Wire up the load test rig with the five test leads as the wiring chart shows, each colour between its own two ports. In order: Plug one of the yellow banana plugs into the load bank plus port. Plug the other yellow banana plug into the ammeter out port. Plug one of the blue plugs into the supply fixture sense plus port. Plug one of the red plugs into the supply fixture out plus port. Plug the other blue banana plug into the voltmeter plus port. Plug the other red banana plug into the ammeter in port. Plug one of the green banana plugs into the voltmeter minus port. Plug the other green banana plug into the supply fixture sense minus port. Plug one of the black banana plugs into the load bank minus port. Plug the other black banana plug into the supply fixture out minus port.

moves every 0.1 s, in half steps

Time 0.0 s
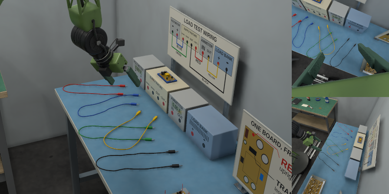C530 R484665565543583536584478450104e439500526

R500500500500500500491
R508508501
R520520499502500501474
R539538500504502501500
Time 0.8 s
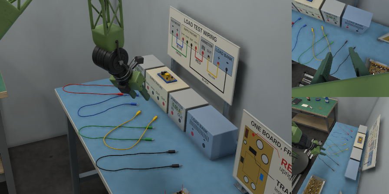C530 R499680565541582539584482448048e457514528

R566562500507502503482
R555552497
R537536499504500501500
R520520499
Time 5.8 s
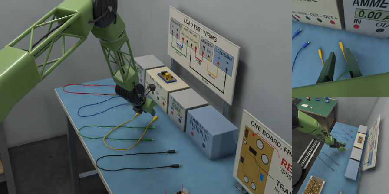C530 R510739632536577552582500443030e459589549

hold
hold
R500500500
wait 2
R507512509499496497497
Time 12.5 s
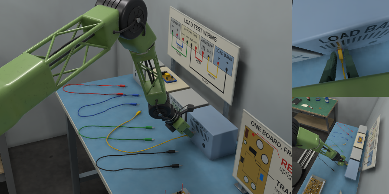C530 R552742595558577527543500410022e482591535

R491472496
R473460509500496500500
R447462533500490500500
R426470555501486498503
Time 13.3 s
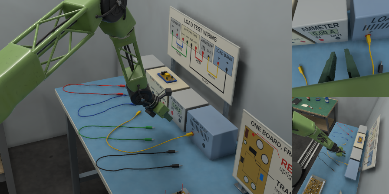C530 R527732613552576539560500420025e466582543

R413508572503476499500
R413510572502476501503
R414512570500476500500
R414514568500476500500
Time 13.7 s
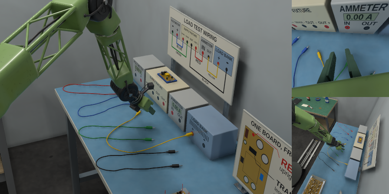C530 R507734629545576548573499432028e454584551

R415518566502478501500
R429514557502480501500
R448510542502484501500
R470506523500492500503
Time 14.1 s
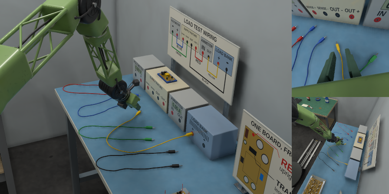C530 R492737641537575554582500443028e446588556

hold
hold
hold
hold
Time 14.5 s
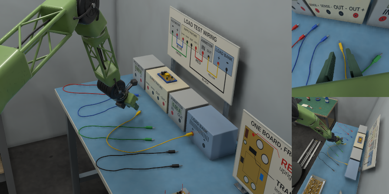C530 R490738642537575554583500444031e445589556

hold
R507512509502498501496
R514526520503498499491
R518538526
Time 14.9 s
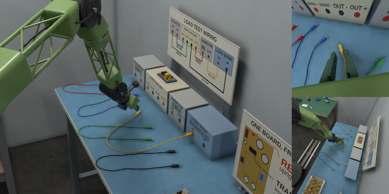C530 R492742645537575555584500445022e446593557

R517536528
R516532521
R513526516
R510522512
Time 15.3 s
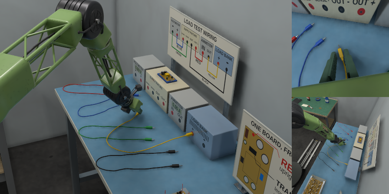C530 R496748649537575555584500445022e448602559

R508520512
R503512508
hold
hold
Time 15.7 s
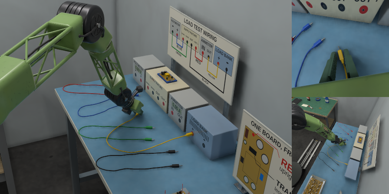C530 R496750651537575556584500445022e448606559

R500500500502500501478
hold
R501500498500500500500
hold
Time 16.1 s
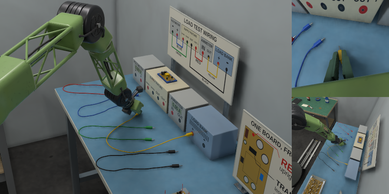C530 R496750651537574556584500445010e448606559

R500500500
hold
hold
R498482499
R500462496
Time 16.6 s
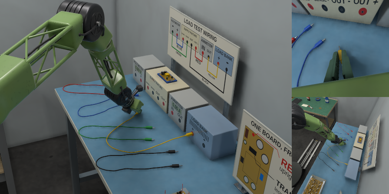C530 R496748651537574556584500445010e448604559

R509440486
R523432474500506500500
R539442459500518500500
R552462447498528499500
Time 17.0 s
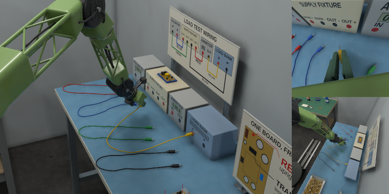C530 R502735644541574553578500438010e450591555

R561480440498532499500
R565488437500534500500
R563496436500534500500
R563504436498534499500
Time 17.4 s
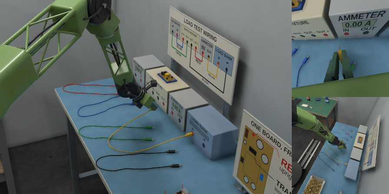C530 R516733630553574541561501420010e455587551

R562510438498534499500
R559516441498532499500
R552524453498522499500
R544532468500512500500
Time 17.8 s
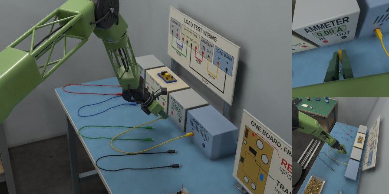C530 R528737619560575529544500410010e461590549

R533532480
R523528490
R512516496
hold
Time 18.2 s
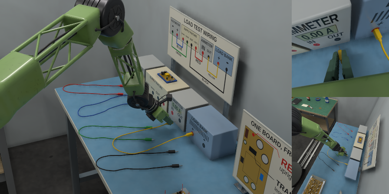C530 R533742617560575529543500410010e465595548

hold
hold
hold
R509500505501500498500
R515500510501500496500
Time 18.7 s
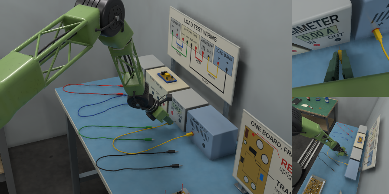C530 R534742617561574529543500410010e465596548

R520502510
R518500509
R520498510501500498500
R522498510
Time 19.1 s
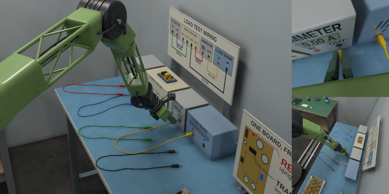C530 R538742619562573529543500410010e467598548

R524500511501500496500
R527500513
R522500510500500500500
R514500508498500506500
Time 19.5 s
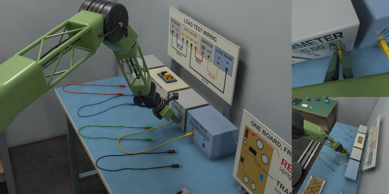C530 R541742620561574528542499409010e468600547

R505498504
R497500501
R497500501503500497500
R498498499
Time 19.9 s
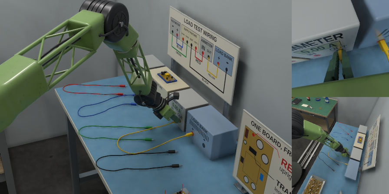C530 R541742620561574528542500409010e468599547

hold
hold
R498498499500500500512
hold
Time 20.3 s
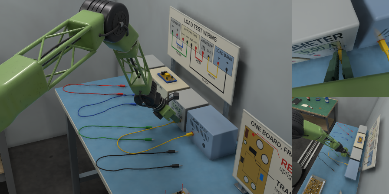C530 R541742620561574528542500409011e468599547

hold
hold
R496496500500502500500
R491486501500506500500
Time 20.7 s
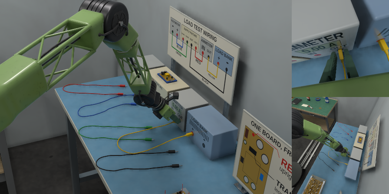C530 R540741620561574528542500409022e468599547

R481474504500510500506
R474464507500514500500
R474462507498514499508
R479472505498512499500
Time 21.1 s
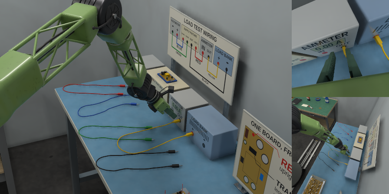C530 R536735622563574523535500406030e462593549

R489484502500508500500
hold
hold
hold
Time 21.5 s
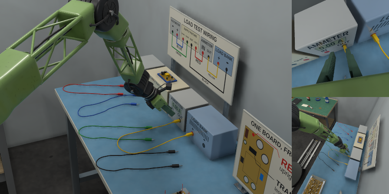C530 R534732622564574520530500405030e460592550

hold
hold
B502503500
B506511501
B513522503
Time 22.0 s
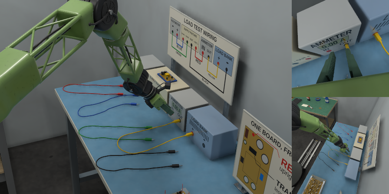C530 R533732624564574520530500405030e459592552

B521532504
B527541505
B531547505
B533550506
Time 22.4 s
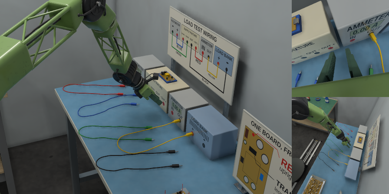C530 R519732648564574521532500405030e448592571

B534551507
B533550506
B531546505
B527539505
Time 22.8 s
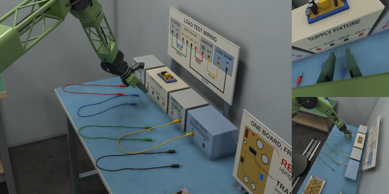C530 R505732672563574522533500406030e434592597

B521531504
B515521503
B508511502
hold
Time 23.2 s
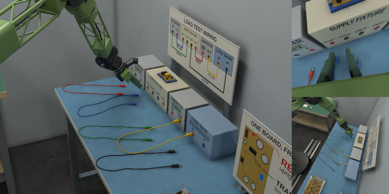C530 R497732685563574523534500406030e427592609

hold
hold
hold
hold
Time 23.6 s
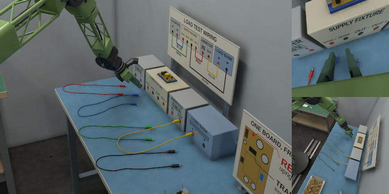C530 R497732684563574523534500406030e427592609

hold
hold
R495502502500506500500
R487504506500512500500
R476510512500518500500
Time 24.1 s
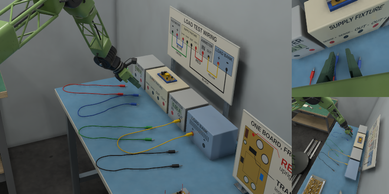C530 R495733685564574519529500404030e426593610

R471512515500524500500
R466514515500528500500
R464514516501530498500
R466512517499530497500
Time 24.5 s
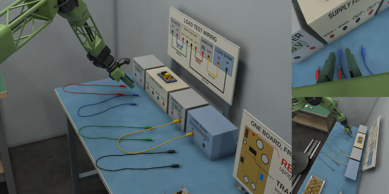C530 R488736689567574505507500400030e418600615

R466514515498526499500
R474510512500520500500
R485506507500512500500
R492504503500506500500
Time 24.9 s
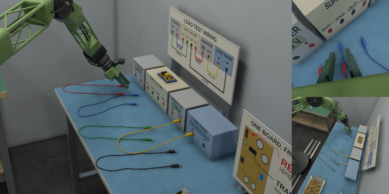C530 R483738691567574496495500400030e413607619

hold
R500498500
hold
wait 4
R503500499
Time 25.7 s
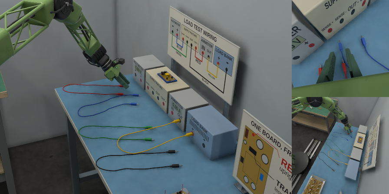C530 R483738691567574496494500400030e412607619

hold
hold
hold
R511510500500502500497
R524524498500504500492
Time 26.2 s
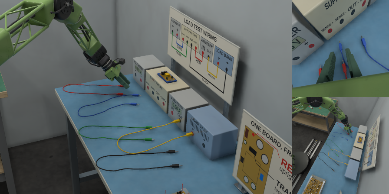C530 R484738691567574495493500400030e413609619

R533536498500506500500
R533540498500506500500
R529532498
R522526498
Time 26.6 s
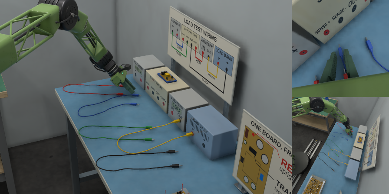C530 R490745691567574493490500401022e417619618

R518520498
R513520499
R507514498
hold
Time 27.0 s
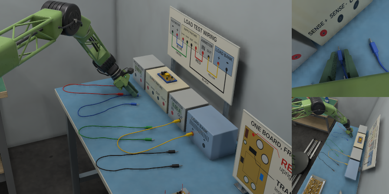C530 R494750690567574493490500401022e419623618

hold
R499500502500500500478
hold
R500500500
